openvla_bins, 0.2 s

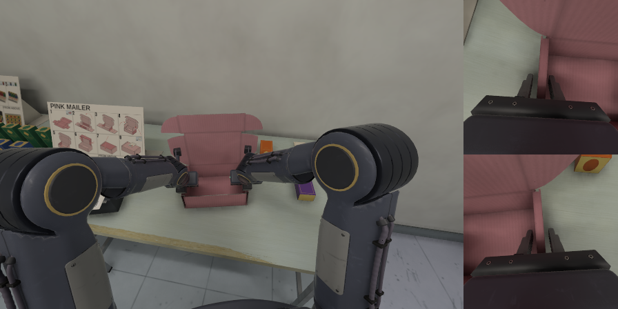R 48 111 747, -3 33 95, 100 -4 4, 32. L -176 119 739, -3 32 95, 100 -4 4, 32. Base. Camera 610, 0 -75 -66

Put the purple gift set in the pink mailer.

128 122 123 128 128 128 74 128 123 123 128 128 128 74 128 128 128
